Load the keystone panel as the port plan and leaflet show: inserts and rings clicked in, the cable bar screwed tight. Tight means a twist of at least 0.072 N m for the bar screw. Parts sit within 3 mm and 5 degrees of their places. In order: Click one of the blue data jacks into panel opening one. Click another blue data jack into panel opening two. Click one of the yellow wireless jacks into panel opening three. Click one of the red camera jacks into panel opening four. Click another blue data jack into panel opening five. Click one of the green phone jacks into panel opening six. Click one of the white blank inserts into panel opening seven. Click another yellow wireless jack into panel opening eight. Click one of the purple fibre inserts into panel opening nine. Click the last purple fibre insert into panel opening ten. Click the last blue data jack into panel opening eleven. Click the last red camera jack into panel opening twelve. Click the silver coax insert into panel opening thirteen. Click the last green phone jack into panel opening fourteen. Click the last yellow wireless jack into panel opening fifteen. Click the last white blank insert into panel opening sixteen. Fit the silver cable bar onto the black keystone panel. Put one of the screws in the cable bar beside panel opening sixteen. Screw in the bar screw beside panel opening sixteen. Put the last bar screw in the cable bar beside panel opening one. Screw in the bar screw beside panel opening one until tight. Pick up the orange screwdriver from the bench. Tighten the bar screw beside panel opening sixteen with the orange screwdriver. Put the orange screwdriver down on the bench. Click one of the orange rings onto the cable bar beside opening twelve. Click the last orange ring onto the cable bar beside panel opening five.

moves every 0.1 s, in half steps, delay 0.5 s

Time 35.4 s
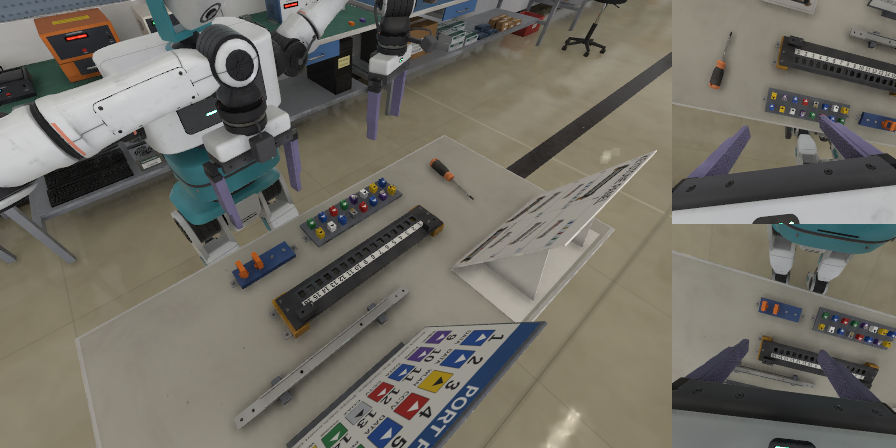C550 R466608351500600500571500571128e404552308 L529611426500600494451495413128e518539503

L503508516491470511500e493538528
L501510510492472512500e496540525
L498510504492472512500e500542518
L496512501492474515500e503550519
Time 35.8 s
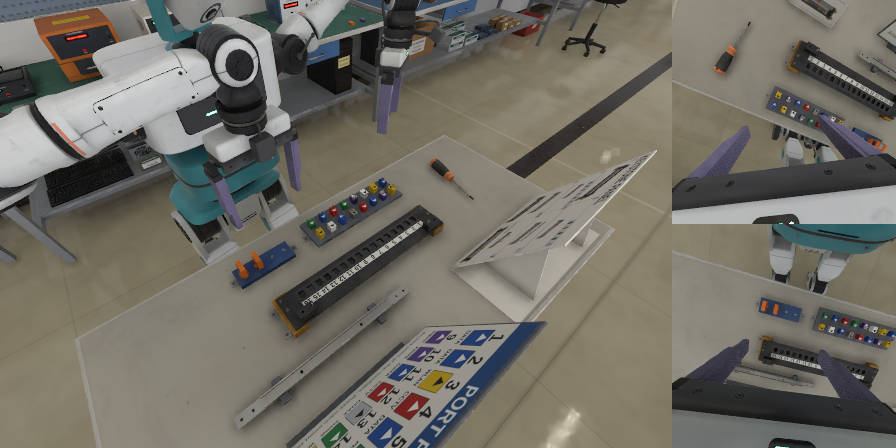C550 R466608351500600500571500571128e404552308 L532610430498599489469489406128e515545511

L492514497492476515500e506552513
L489514491493478514500e510546505
L487514485495480515500e514544498
L484512479496484517500e520546493
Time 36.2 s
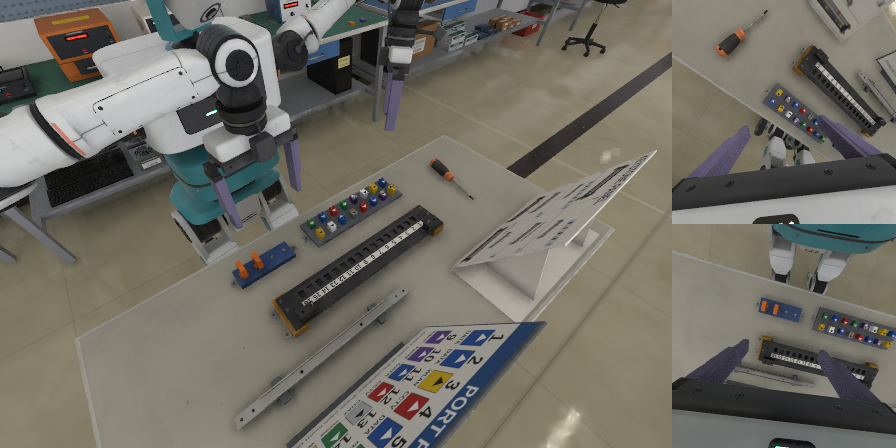C550 R466608351500600500571500571128e404552308 L533612433494598480492480402128e513554517

L483512478498486515500e523546487
L482510473499486514500e525540483
L480508472499488514500e525532480
L480506472502490511500
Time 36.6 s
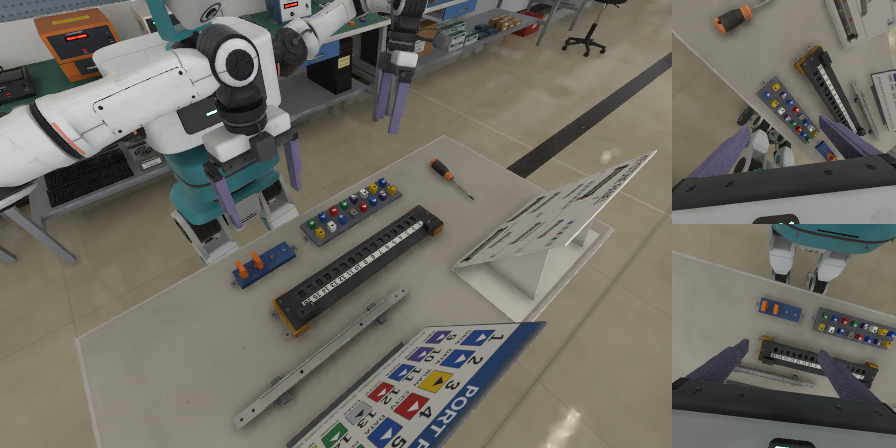C550 R466607351500600500571500571128e404552308 L531615432486595472515474405128e514564520

L479504470504492510500
L479502470505494509500e527516468
Re500496500 L482502473508494506500e527504468
Re499498501 L484502476510494502500e526496466
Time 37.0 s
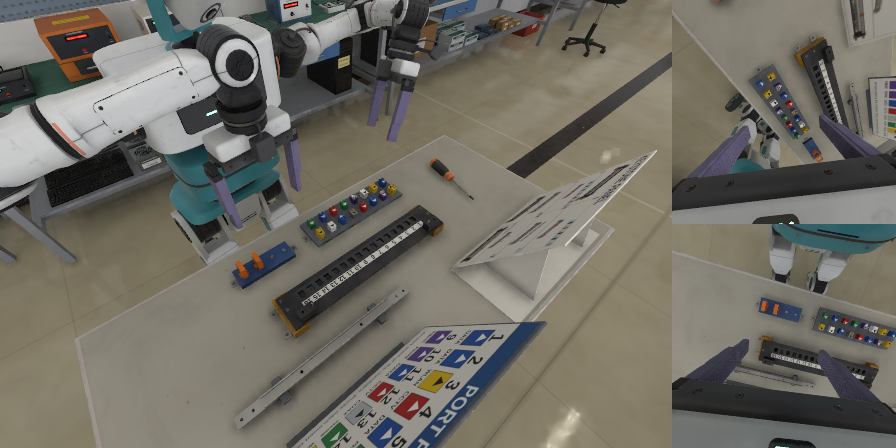C550 R466608351500600500571500571128e404552308 L527617426479592468529475408128e519574518

L484498476511492501500e527492461
Re499498501 L487496479513492499500e527484461
L492498485513494497500e519478464
L496496490513492497500e516476470
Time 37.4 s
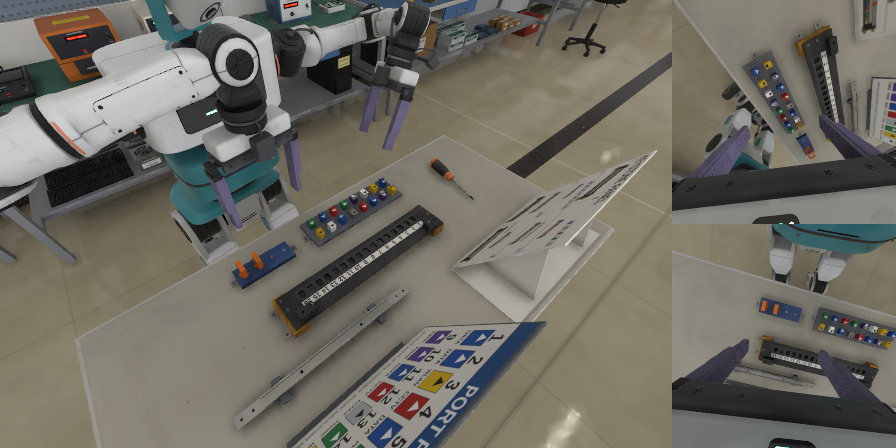C550 R466607351500600500571500571128e404551308 L523618421474592469536479409128e525579512

L498496491513492494500e515474471
L500496494513492491500e511472477
L503494500513490491500e507468478
L506494500512490489500
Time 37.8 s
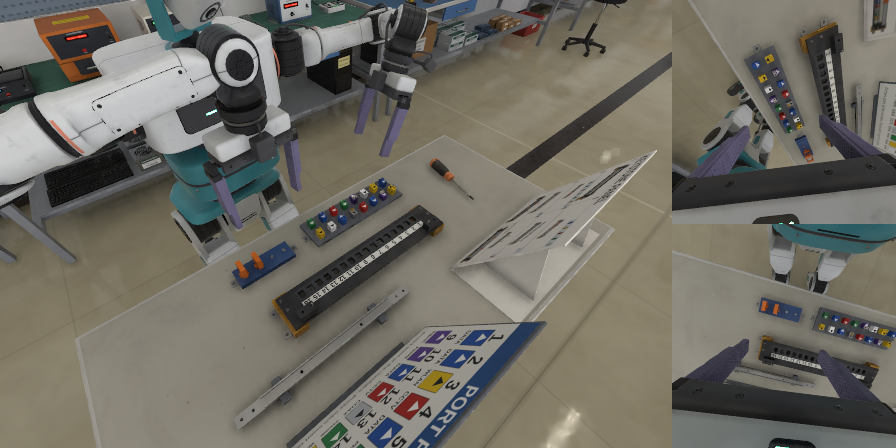C550 R466608351500600500571500571128e404551309 L520618416475594477541488410128e531577504

L507494502510490491500e502470485
L510492505510490491500
L512490505509490489500e498468489
L511494506508492491500e495466488
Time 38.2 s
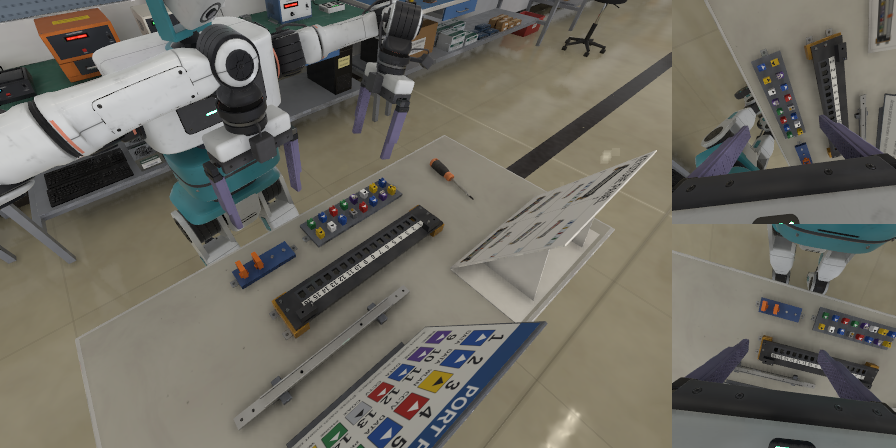C550 R466608351500600500571500571128e404551309 L520617414481597485547495412128e534571498

L510494505508492491500e498474491
L510494505506492492500e498480491
L508494506506492492500e498482494
L508494506505494493500e496484496
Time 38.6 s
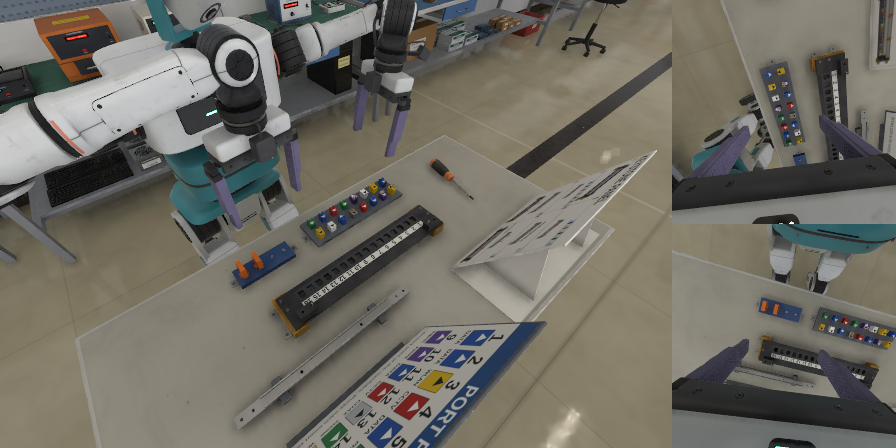C550 R466608351500600500571500571128e404551309 L522616415490599493553499415128e535565494

L507496505503496495500e496486498
L504496502503496497500
L501498501
hold
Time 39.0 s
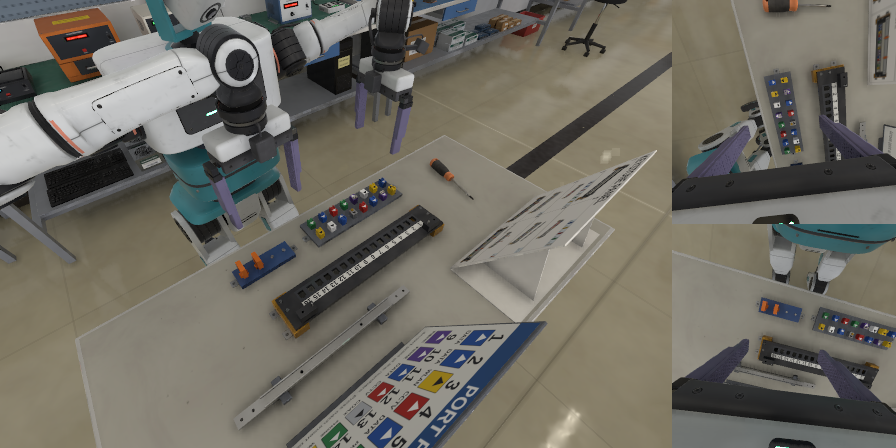C550 R466608351500600500571500571128e404551309 L524614416496600497558500419128e534559492

hold
hold
R484502485500518500500 L505516506500500500460
R467506468500540500500 L512536516500500500460
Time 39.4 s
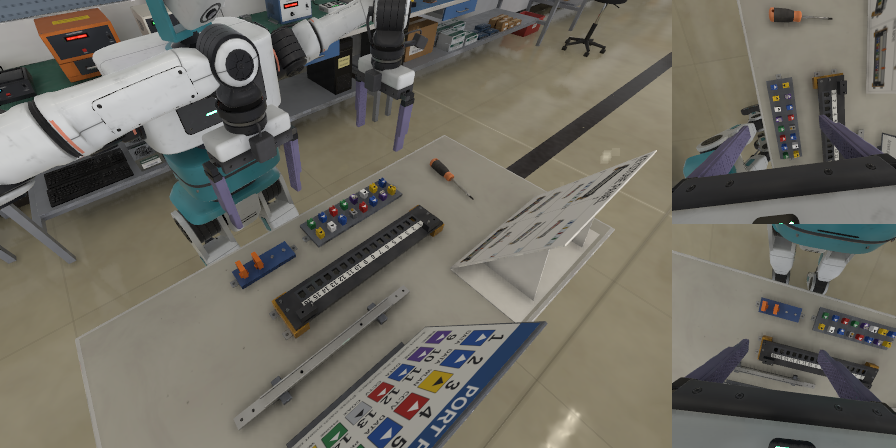C550 R466607351500600500571500571128e404551309 L525613417500600500561500421128e534556491

R449508449500562500500 L515558526500500500460
R435508435500580500500 L522572534
R427510426500590500500 L525582537499500499460
R424510426500592500500 L526586538499500499460
R424510426500592503500 L525588537500500500460
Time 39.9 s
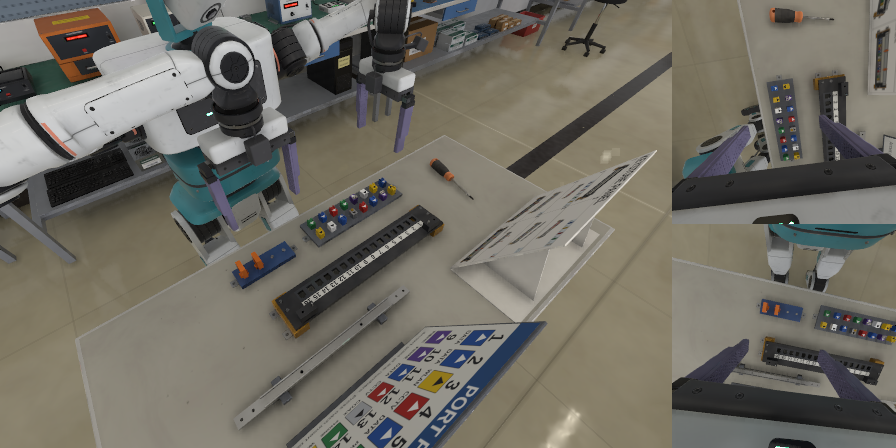C550 R464608349500600500575500567128e402551308 L526615418500600500562500421128e534557492

R424510426500592503500e406518506 L521588532500500500475
R427512426499588501500e409520511 L514586522
R430510433499582501500e420528512 L509582513
R446508449500564503500e443522511 L505564506
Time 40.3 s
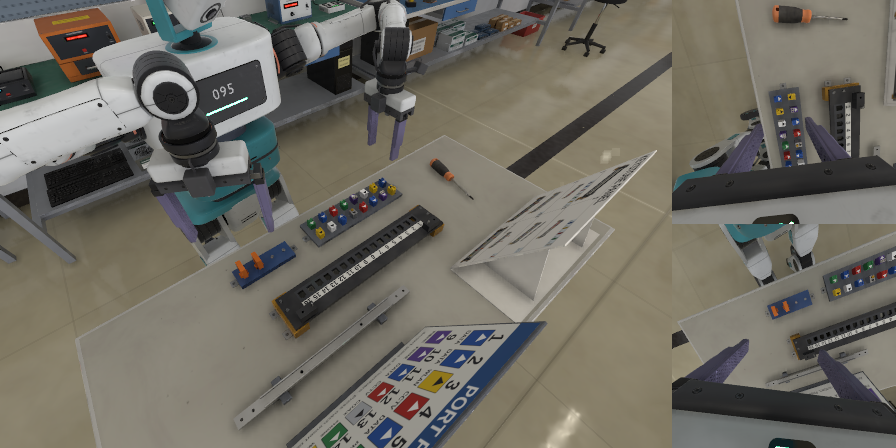C550 R449610334501600500600499507128e384554304 L531632426500600500561500421068e532567500

R465506464501544501500 L501542501
R483502481499522501500 L500522500
hold
hold
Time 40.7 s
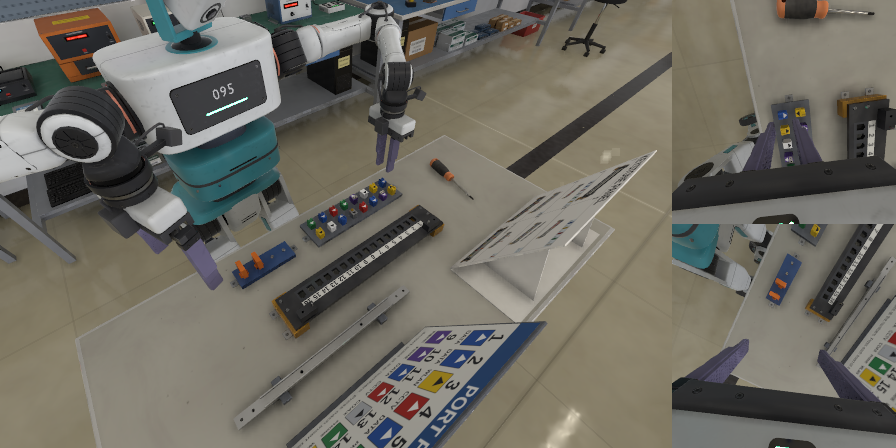C550 R432612318501600500581500442128e362559304 L535652432500600500562500421032e529575506

hold
R500500500500500500500 L500516500
L499532501
L499536501
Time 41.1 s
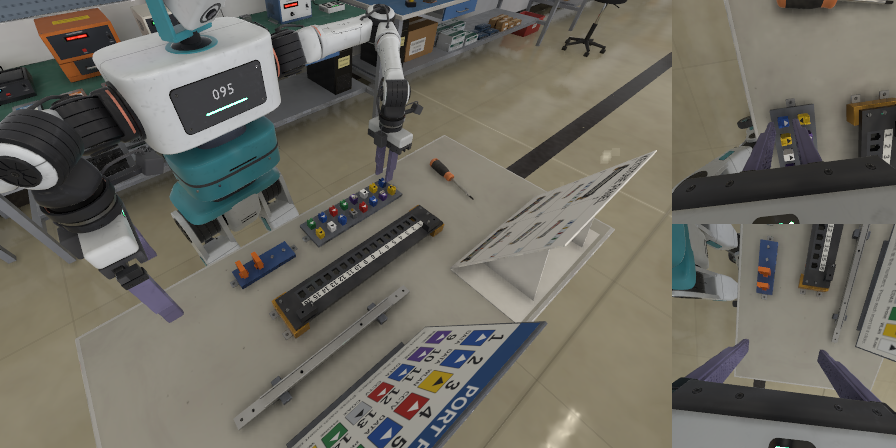C550 R426613311500600500561500421128e353563306 L535660432500600500561500421032e530577506

L500528500
L500516500
hold
hold
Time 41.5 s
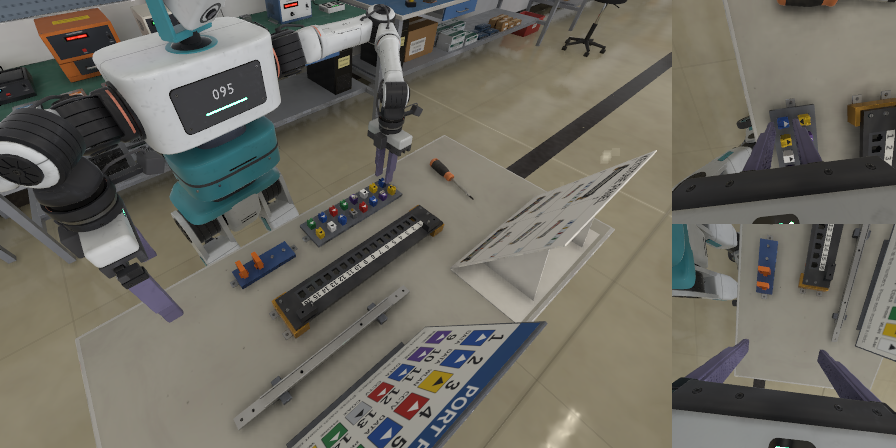C550 R426613311500600500561500421128e353562306 L535662432500600500562500421032e530577506

L500500500500502500468
hold
L500500500500500500500
hold
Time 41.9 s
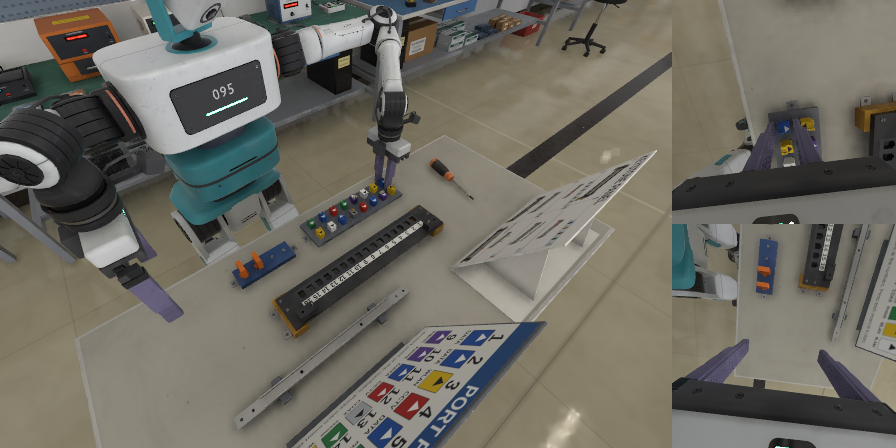C550 R426613311500600500562500421128e353562306 L535668432500600500562500421032e531577504

hold
hold
L500496500
L500484500
L500466500
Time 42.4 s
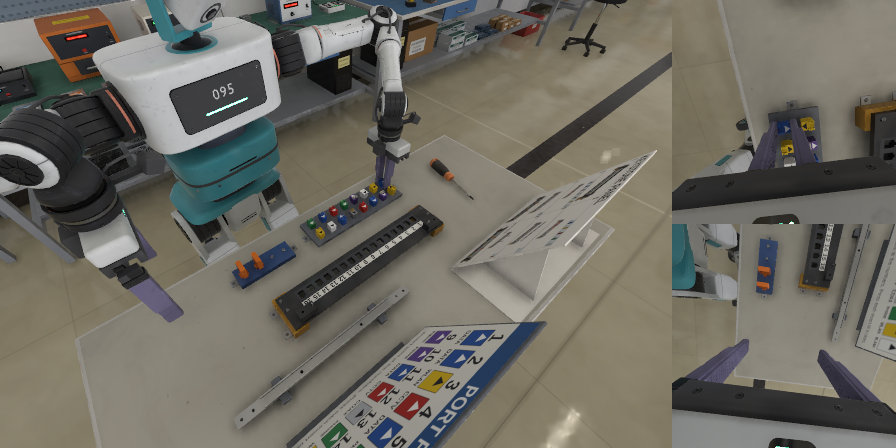C550 R426613311500600500562500421128e353562306 L535668432500600500561500421021e531577504

L500444500
L502434496
L508444479
L517462459
L527482434
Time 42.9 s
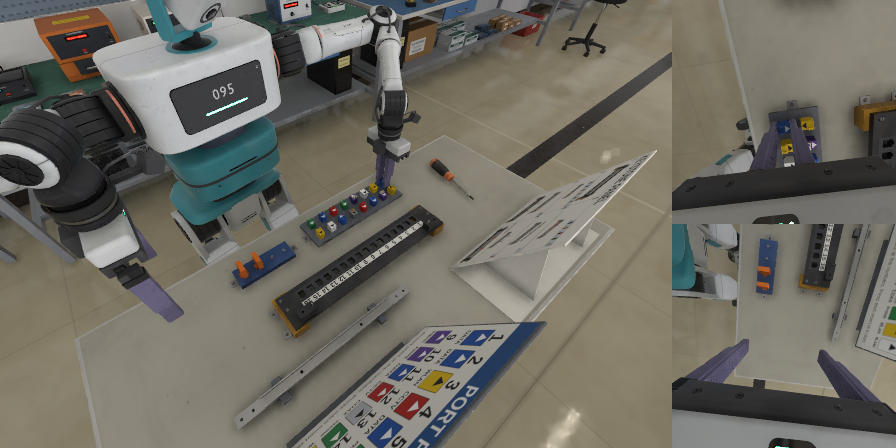C550 R426613311500600500562500421128e353562306 L535666432500600499561500421021e530577505

L534496414
L537500403
L539500402
L537500403
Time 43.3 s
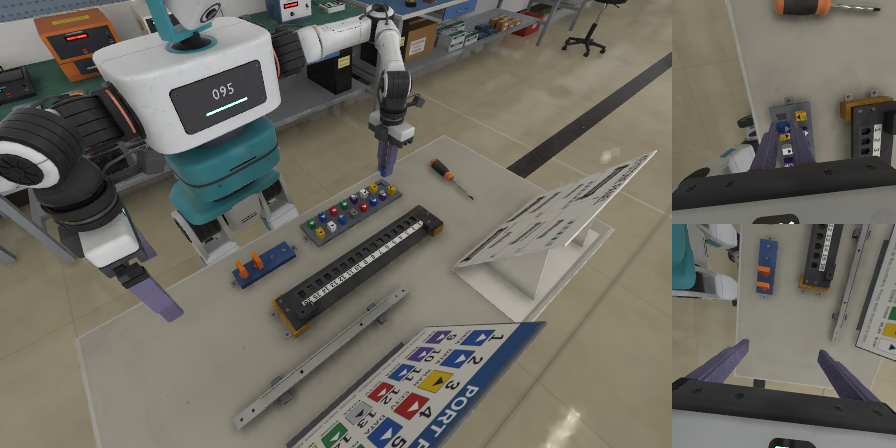C550 R426613311500600500562500421128e353562306 L535654431500600499561499421021e530576505

L535500407
L532506424
L523514445
L515524468
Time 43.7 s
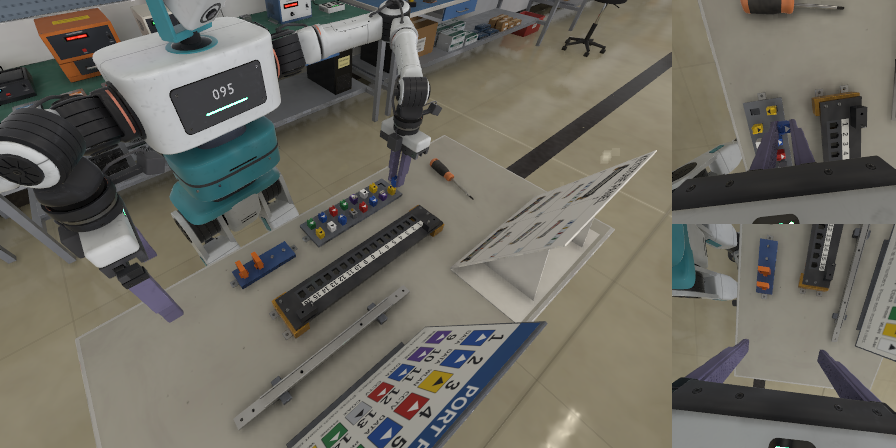C550 R426613311500600500562500421128e353562306 L541651416499600501561501421021e538569486

L506530489
L503520500
L501506501
hold
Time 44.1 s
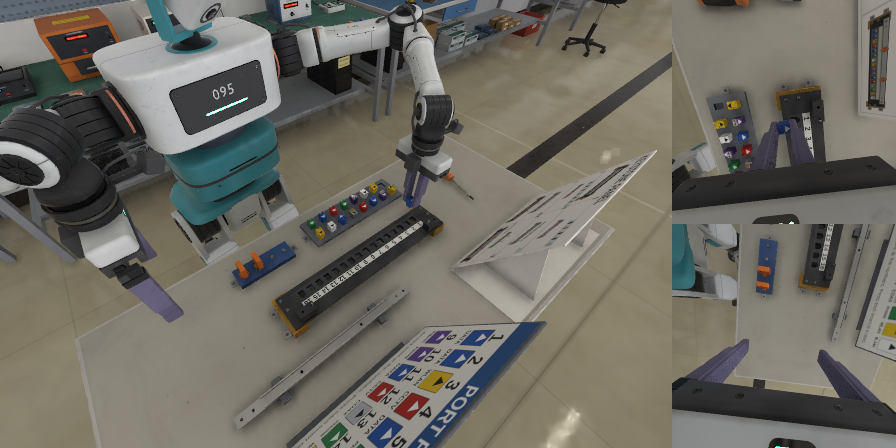C550 R426613311500600500562500421128e353562306 L550652394499600500561501421021e542568466

hold
L500510500
L499520501500498500500
L499524501
